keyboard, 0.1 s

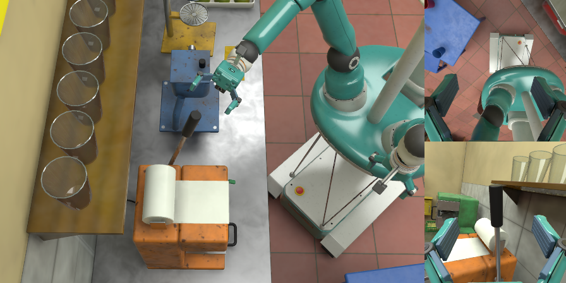R 0 1087 648, -44 -30 -85, -83 -23 51, 96. L 454 1181 465, 0 100 0, -67 0 74, 96. Camera 1621, 0 90 44, 100 0 0

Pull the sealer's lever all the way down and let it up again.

esc
